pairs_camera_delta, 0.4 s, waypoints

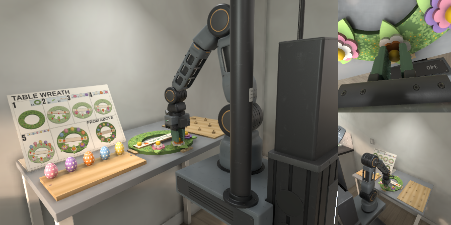R 39 109 972, 6 97 21, 84 -17 52, 19. Base. Camera 347, -6 -98 -21

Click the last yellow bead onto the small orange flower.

position x=+0 y=-1 z=+0 rotation rx=-0.1 ry=+0.0 rz=-0.1 grip=+15
